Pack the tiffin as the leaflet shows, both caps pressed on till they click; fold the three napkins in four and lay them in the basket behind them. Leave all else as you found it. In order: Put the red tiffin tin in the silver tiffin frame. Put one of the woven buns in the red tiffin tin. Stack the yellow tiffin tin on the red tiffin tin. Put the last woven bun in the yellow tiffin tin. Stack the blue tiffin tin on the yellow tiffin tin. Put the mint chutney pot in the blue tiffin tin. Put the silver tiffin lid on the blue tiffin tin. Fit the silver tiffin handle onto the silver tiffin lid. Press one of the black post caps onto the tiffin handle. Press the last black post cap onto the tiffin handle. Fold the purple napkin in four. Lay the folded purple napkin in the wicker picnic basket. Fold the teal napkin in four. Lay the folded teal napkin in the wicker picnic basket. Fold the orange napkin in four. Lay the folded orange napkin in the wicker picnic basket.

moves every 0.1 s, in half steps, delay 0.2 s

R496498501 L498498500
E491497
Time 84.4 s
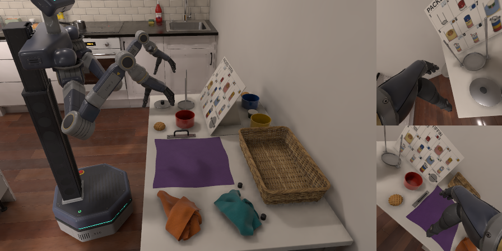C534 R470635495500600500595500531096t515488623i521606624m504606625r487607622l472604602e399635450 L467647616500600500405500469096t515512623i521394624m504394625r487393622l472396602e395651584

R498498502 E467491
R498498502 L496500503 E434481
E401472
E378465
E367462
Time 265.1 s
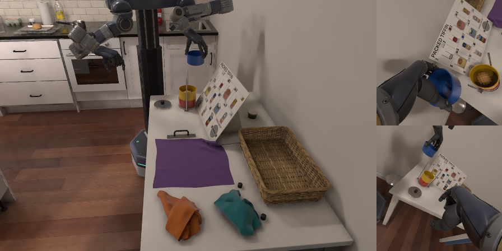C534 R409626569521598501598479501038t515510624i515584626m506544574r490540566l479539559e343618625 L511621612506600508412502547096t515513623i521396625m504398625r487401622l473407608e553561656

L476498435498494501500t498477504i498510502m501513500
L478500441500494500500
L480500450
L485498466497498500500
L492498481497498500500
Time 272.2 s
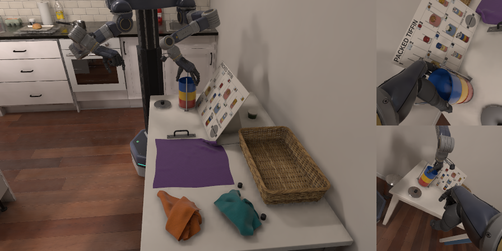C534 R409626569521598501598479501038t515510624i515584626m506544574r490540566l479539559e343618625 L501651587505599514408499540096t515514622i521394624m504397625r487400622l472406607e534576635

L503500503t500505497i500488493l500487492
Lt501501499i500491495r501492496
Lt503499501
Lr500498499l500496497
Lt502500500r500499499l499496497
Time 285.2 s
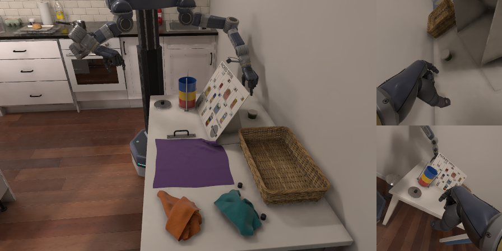C534 R409626569521598501598479501038t515510624i515584626m506544574r490540566l479539559e343618625 L590671597504600495467506594055t515501624i515405625m506457575r490460566l478461559e572601700

L501508479
L501502492
hold
hold
L499498496
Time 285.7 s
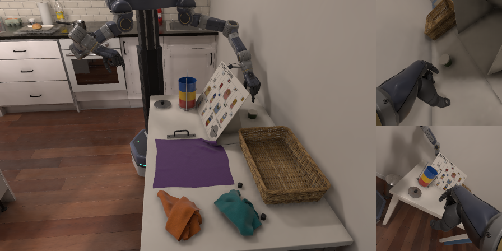C534 R409626569521598501598479501038t515510624i515584626m506544574r490540566l479539559e343618625 L591674587505600495467506594054t515501624i515406626m506457575r490460566l478461559e571603690

L500498490
L499498480
L500498469499502498500
L500500462
L500500456
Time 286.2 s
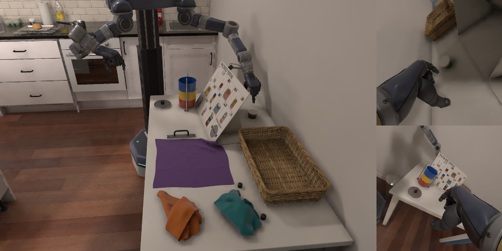C534 R409626569521598501598479501038t515510624i515584626m506544574r490540566l479539559e343618625 L591674584505600495468507594054t515501624i515406626m506457575r490460566l478461559e570603687

L501498453
L501498453e479502445
L501498453e476500442
L502498455
L500498459
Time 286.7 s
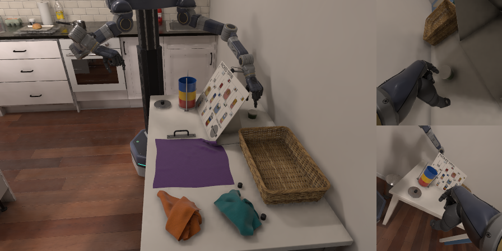C534 R409626569521598501598479501038t515510624i515584626m506544574r490540566l479539559e343618625 L592675571505600495468507595054t515501624i515406626m506457575r490460566l478461559e566605674

L499500467
L500498477
L500498487
hold
hold
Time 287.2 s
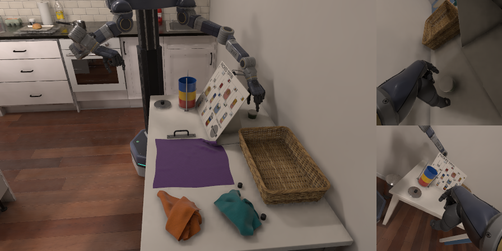C534 R409626569521598501598479501038t515510624i515584626m506544574r490540566l479539559e343618625 L592674561505600495468507595054t515501624i515406626m506457575r490460566l478461559e559606662

hold
L500500500
L502502499
L502504493
L502506490
L502510490
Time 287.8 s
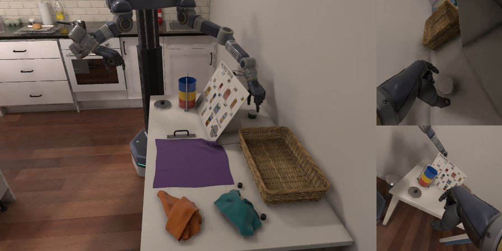C534 R409626569521598501598479501038t515510624i515584626m506544574r490540566l479539559e343618625 L592675560506600494468507595054t515501624i515406626m506457575r490460566l478461559e558606660

L504512492
L500516497
L500518503499498498500
L501516504
L498514504
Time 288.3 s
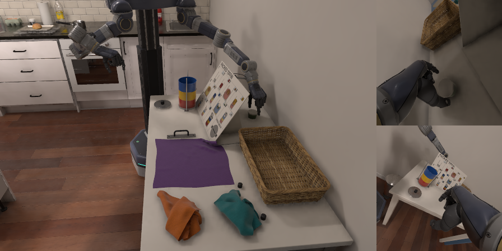C534 R409626569521598501598479501038t515510624i515584626m506544574r490540566l479539559e343618625 L593678557505600495468507595054t515501624i515406626m506457575r490460566l478461559e552609654

L497510503
L498506504
hold
hold
hold
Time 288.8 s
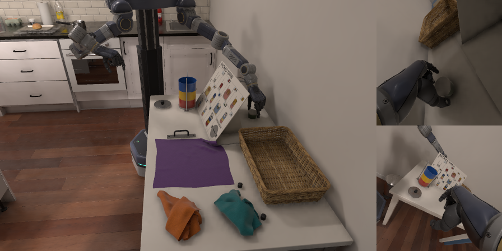C534 R409626569521598501598479501038t515510624i515584626m506544574r490540566l479539559e343618625 L593682557506600494467507594054t515501624i515406626m506457575r490460566l478461559e550611652

hold
hold
L497496505
hold
L498496504
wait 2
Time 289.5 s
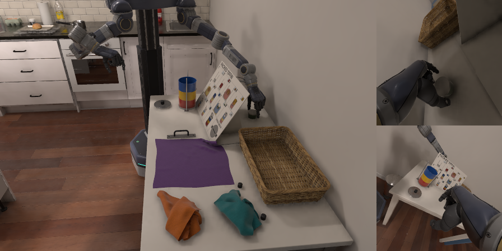C534 R409626569521598501598479501038t515510624i515584626m506544574r490540566l479539559e343618625 L593682557506600494468508594054t515501624i515406626m506457575r490460566l478461559e551611653

Lt500495500i500503500
Lt500494500i500504500
Lt500494500
Lt500494500i500504500
Lt500494500i500504500
Lt500495500i500504500
Lt500495500i500504500
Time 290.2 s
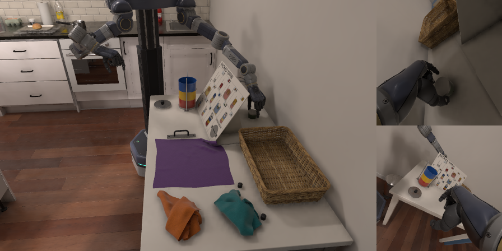C534 R409626569521598501598479501038t515510624i515584626m506544574r490540566l479539559e343618625 L593682557506600494468508594046t515494624i515411626m506457575r490460566l478461559e550611653

Lt500496500i500504500
Lt500496500i500504500
Lt500497500i500504500
Lt500497500i500504500
Lt500497500i500504500
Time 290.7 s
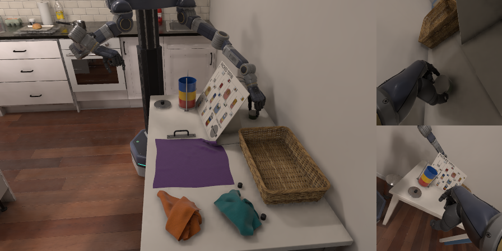C534 R409626569521598501598479501038t515510624i515584626m506544574r490540566l479539559e343618625 L593682557506600494468508594036t515487624i515417626m506457575r490460566l478461559e550611653

Lt500498500i500503500m500500499
Lt500494499i500507499m500500497r500500498l501500499
Lt500492499i500508499r500500497l501499497
Lt501491499i501509499m500500497r500500497
Lt501490499i501509499m500500497r500500497l501500497
Lm500500497r500500497l500500498
Lm500500497l500500498
Lm500500497r500500497l500500498
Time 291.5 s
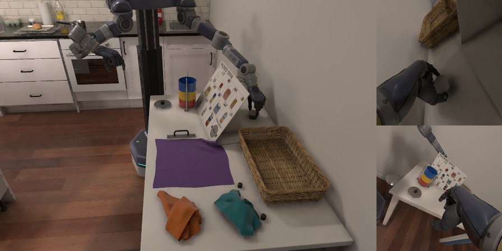C534 R409626569521598501598479501038t515510624i515584626m506544574r490540566l479539559e343618625 L593682557506600494468508594032t515485624i515421625m506456571r490460562l479460556e550611653

L499494506
L499490508m500500497r500499497l500499498
L499480508
L497474513500502500500t500490499m500500497l500499498
L499474521
L500478531501500502500m500499498r500499499l500499499
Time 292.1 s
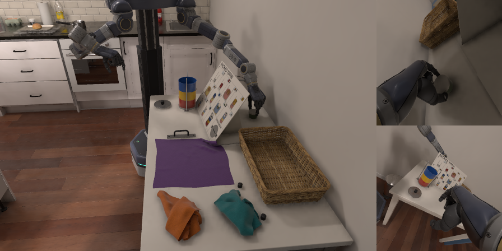C534 R409626569521598501598479501038t515510624i515584626m506544574r490540566l479539559e343618625 L593680558506600494468508594032t515485624i515421625m506456565r490459557l478459552e553610655

L498484535e531482539
L497490538
L496494539r499498499
L496494539
L496494534
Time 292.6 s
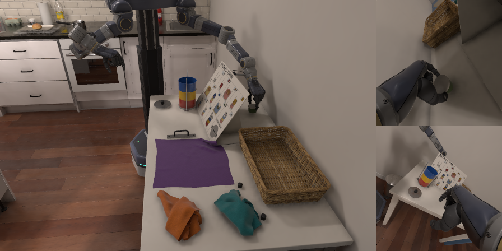C534 R409626569521598501598479501038t515510624i515584626m506544574r490540566l479539559e343618625 L593676565506600495468507594032t515485624i515421625m506455563r490458556l478458551e562606666

L497494528
L496494521
L499496514
hold
hold
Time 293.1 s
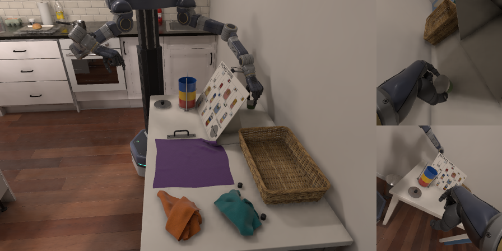C534 R409626569521598501598479501038t515510624i515584626m506544574r490540566l479539559e343618625 L592675573506600495468507594032t515485624i515421625m506455563r490457556l478458551e566605675

hold
hold
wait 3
L499496508
L498492520
L498486535
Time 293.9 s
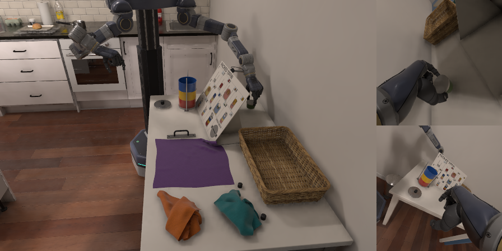C534 R409626569521598501598479501038t515510624i515584626m506544574r490540566l479539559e343618625 L592675574505600495468507594032t515485624i515421625m506455563r490457556l478458551e567605676

L495482551498498501500e519480549
L492478563498496501500e521474560
L491474569500496500500
L491472572500496500500
L491474572501496502500
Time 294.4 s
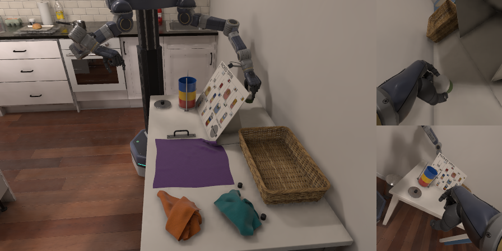C534 R409626569521598501598479501038t515510624i515584626m506544574r490540566l479539559e343618625 L591670586506600494466508594032t515485624i515421625m506455563r490457556l478458551e571600687

L491474572501496502500
L491474572e500480567
L488472571500498500500e497474567
L482468566500496500500
L469462554500490500500
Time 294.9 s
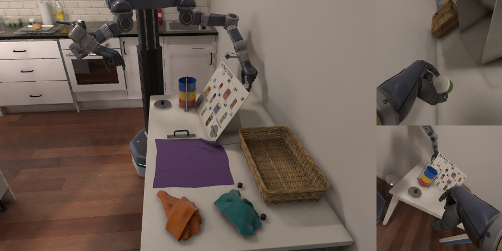C534 R409626569521598501598479501038t515510624i515584626m506544574r490540566l479539559e343618625 L589663605506600494463507593032t515485624i515421625m506455563r490457556l478458551e573596707

L456456538501486502500
L449452526501484502500
L445452521501482502500
L445452521500482500500e500476503
L445452521500484500500
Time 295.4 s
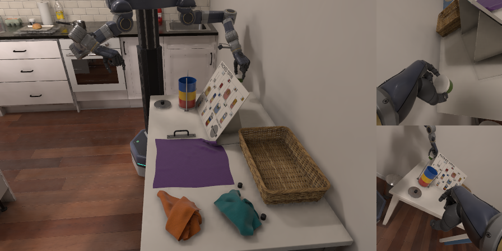C534 R409626569521598501598479501038t515510624i515584626m506544574r490540566l479539559e343618625 L578652617506600495453508588032t515485624i515421625m506455563r490457556l478458551e571591720

L444452520500484500500
L442452521501484502500
L442452521503484500500
L444454520503484500500e506470472
L443454518500484500500e504468463
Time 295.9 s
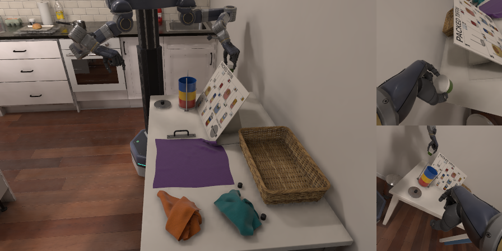C534 R409626569521598501598479501038t515510624i515584626m506544574r490540566l479539559e343618625 L563639622507600496439508579032t515485624i515421625m506455563r490457556l478458551e571585721

L439458514500482500500e508468452
L433468503501484502500e507470430
L430478493501484502500e504472407
L426486485501484502500
L426488482500484500500
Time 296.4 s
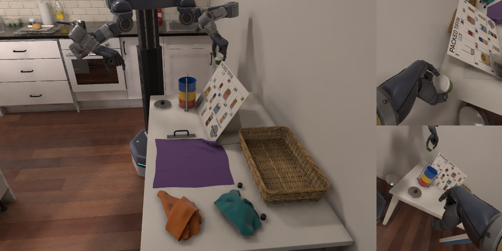C534 R409626570521598501598479501038t515510624i515584626m506544574r490540566l479539559e343618625 L547629625508600497427508568032t515485624i515421625m506455563r490457556l478458551e573577709

L426490482502484499500
L426490482503484500500e468466384
L428490484501486502500e455452397
L429490483500486500500e446452405
L433492472500486500500e440458410
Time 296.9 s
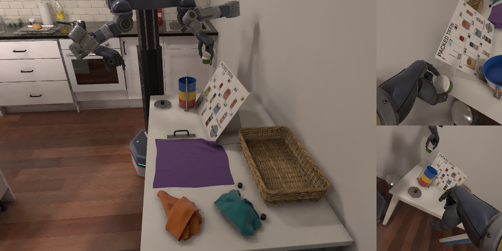C534 R409626569521598501598479501038t515510624i515584626m506544574r490540566l479539559e343618625 L527626620508600499418507556032t515485624i515421625m506455563r490457556l478458551e568571678

L442492460500486500500e442478419
L453496448500488500500e449498431
L464502439501492502500e453504443
L468504436500494503500e449488453
L470502437498494501500e448484458
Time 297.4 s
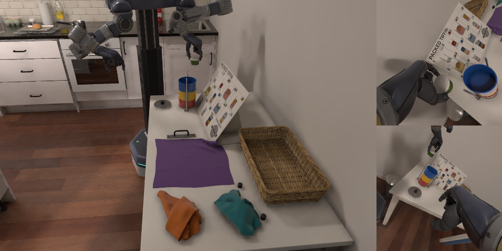C534 R409626569521598501598479501038t515510624i515584626m506544574r490540566l479539559e343618625 L510624609509600500411508546032t515485624i515421625m506455563r490457556l478458551e553563655

L468502438497494500500e449500456
L469510440497494500500e452516457
L479534455500494500500e467528465
L489554473e479534474
L495560491e492534483
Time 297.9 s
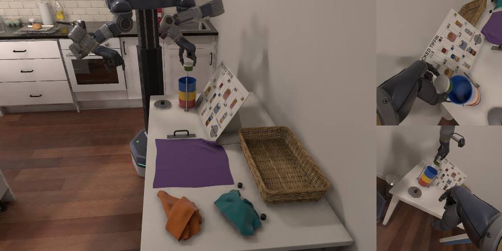C534 R409626569521598501598479501038t515510624i515584626m506544574r490540566l479539559e343618625 L502627591508600500409507540032t515485624i515421625m506455563r490457556l478458551e539562643

L500554503e496532488
L501538504e501522494
L501522504e500512497
L500510503
hold
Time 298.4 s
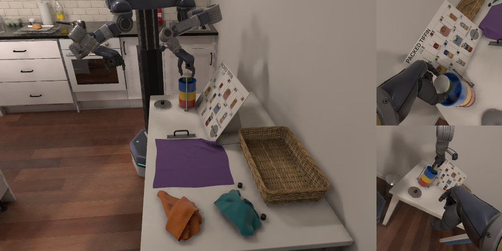C534 R409626569521598501598479501038t515510624i515584626m506544574r490540566l479539559e343618625 L501641589508600501408507540032t515485624i515421625m506455563r490457556l478458551e536571638

hold
hold
hold
L503498503
L504498505
hold
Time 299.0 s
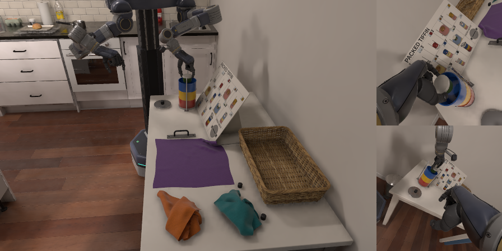C534 R409626569521598501598479501038t515510624i515584626m506544574r490540566l479539559e343618625 L501642589508600501408507540032t515485624i515421625m506455563r490457556l478458551e536571638

hold
hold
L501500502
L501504502t501490499
L501508504
L501512504
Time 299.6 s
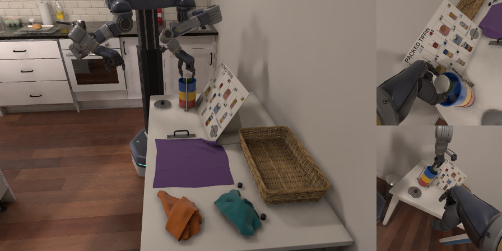C534 R409626569521598501598479501038t515510624i515584626m506544574r490540566l479539559e343618625 L501642589508600501408507540032t515485624i515421625m506455563r490457556l478458551e536571638

L503516503
L503518503
L503516503
L501516504
L501516504498500501500
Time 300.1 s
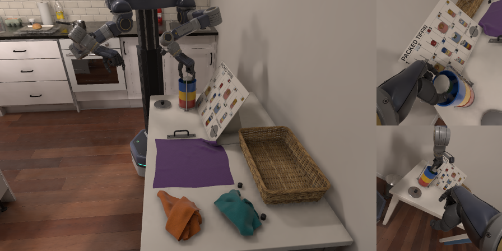C534 R409626569521598501598479501038t515510624i515584626m506544574r490540566l479539559e343618625 L501646589508600501408507540032t515485624i515421625m506455563r490457556l478458551e536574637

L501514504
L503508503
L501504502
hold
hold
